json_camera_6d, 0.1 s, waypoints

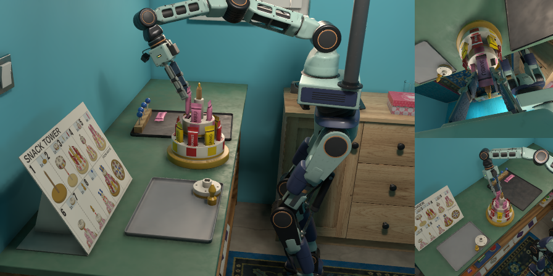R -81 -164 1716, 47 85 24, 22 -38 90, 35. Base. Camera 1518, 2 -92 -39
{"arm": {"position": [-0.081, -0.164, 1.716], "rotation": [-0.856, 0.366, 0.365, 0.222, -0.378, 0.899], "gripper": 0.035}, "base": [0.000, 0.000, 0.000]}

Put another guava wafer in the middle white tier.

{"arm": {"position": [-0.081, -0.141, 1.726], "rotation": [-0.852, 0.365, 0.374, 0.237, -0.368, 0.899], "gripper": 0.032}, "base": [0.000, 0.000, 0.000]}
